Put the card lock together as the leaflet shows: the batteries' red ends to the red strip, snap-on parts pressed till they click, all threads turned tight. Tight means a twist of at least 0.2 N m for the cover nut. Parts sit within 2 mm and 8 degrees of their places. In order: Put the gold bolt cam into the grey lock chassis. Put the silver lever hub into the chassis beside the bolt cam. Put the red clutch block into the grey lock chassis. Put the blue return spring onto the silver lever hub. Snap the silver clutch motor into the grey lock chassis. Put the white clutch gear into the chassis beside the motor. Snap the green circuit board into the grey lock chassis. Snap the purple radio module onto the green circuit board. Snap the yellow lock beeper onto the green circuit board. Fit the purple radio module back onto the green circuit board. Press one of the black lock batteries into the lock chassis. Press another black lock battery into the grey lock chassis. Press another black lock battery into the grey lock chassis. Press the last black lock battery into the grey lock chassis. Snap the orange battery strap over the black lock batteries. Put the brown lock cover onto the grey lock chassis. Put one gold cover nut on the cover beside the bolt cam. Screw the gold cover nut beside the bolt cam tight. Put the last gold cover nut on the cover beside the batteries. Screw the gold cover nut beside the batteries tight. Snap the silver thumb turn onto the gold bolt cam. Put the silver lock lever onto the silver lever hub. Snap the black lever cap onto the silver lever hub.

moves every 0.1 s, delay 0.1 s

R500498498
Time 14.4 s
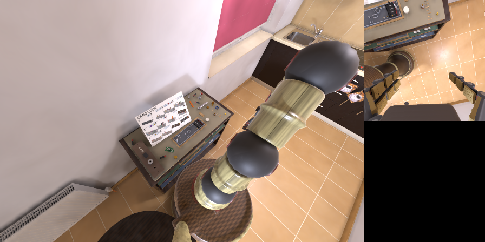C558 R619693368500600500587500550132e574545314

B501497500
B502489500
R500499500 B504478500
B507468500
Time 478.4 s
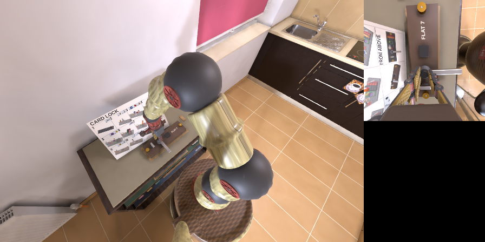C558 R465699348497600502567504426022e509544303

R501492500
hold
R501496500
hold
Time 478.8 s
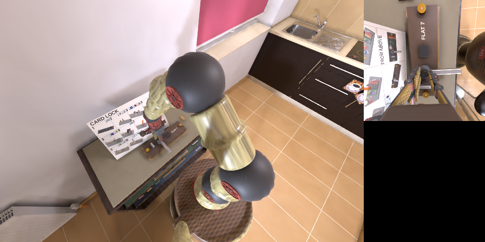C558 R466698347497600503567504426022e510543302

hold
R501499500
R501502500
hold
hold
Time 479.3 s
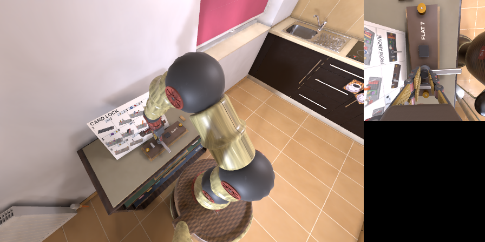C558 R466698347497600503567504426022e510543302

hold
R501499500
R501500500
hold
hold
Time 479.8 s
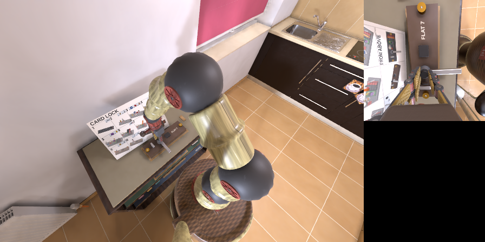C558 R465699347497600503567504426022e509544303

R501500500501500500516
hold
hold
hold
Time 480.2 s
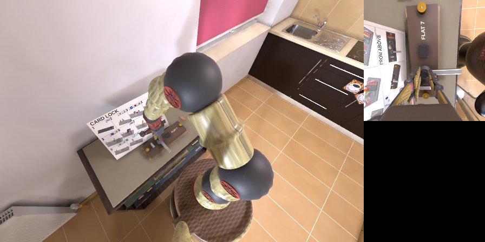C558 R465699348497600503567504426022e509544303

hold
hold
hold
hold
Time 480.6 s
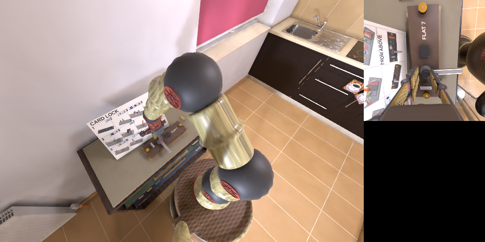C558 R465699348497600503567505426037e509544302

hold
hold
hold
hold
R502498499
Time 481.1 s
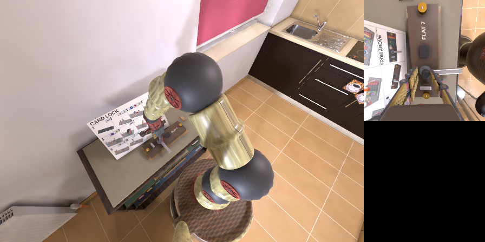C558 R465699348497600504567505426038e509544302

R502491499
R503480498
R506467495499500500500
R510458490499500499500
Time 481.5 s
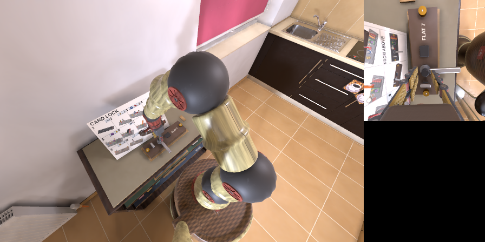C558 R466694347497600504567505426038e511542300

R516456484499500499500
R520460479498500498500
R522468477
R520475479498500498500
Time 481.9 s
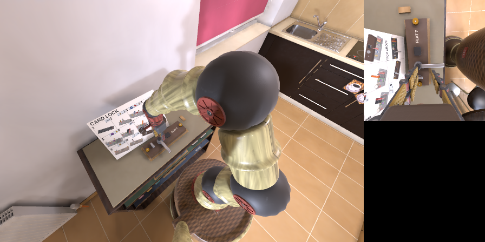C558 R471680342498600502567503426038e522535288

R517483484
R512488489
hold
R503497498
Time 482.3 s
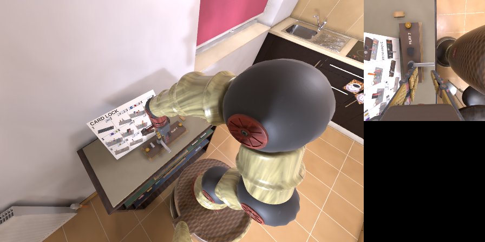C558 R477672335499600501567502426038e530532280

hold
hold
hold
hold
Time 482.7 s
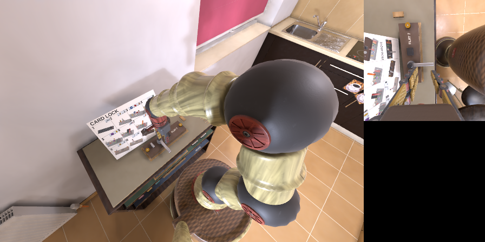C558 R477672335500600501567501426038e531532279

hold
hold
hold
hold
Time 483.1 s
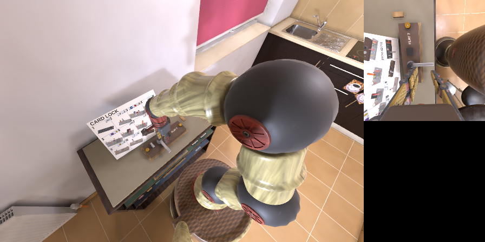C558 R477672335500600501567501426038e531532279

hold
hold
hold
hold
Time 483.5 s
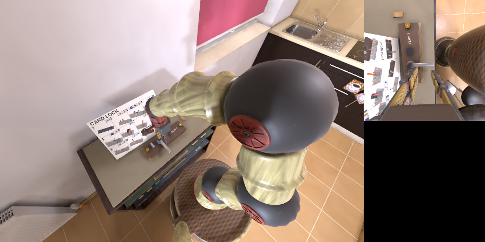C558 R477672335500600501567501426038e531532279

done
